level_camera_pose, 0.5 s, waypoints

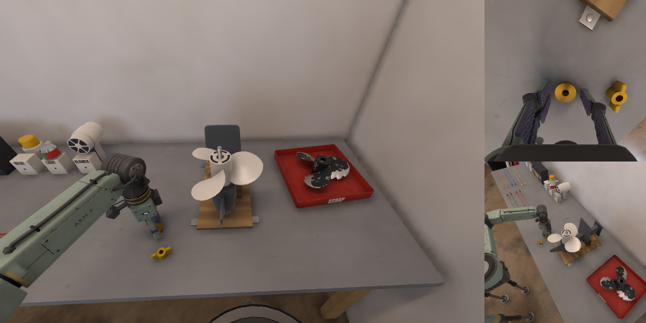R -274 569 342, 0 100 0, 51 0 -86, 54. Base. Head 9 41. Camera 596, 0 66 75, 100 0 0
R432642335500600500551500414054 B500500500 E500500

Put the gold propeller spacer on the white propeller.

R432644335500600500551500414029 B499500500
